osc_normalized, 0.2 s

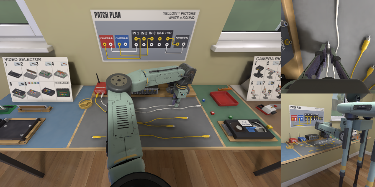R 748 -235 19, 1 0 -100, -100 -8 -1, 11. Base. Head 0 41. Camera 240 0 551, 76 0 -66, 0 -100 0

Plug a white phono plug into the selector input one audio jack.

[0.000, 0.000, 0.025, 0.000, 0.000, 0.000, 1.00, 0.000, 0.000, 0.000, 0.000, 0.000]
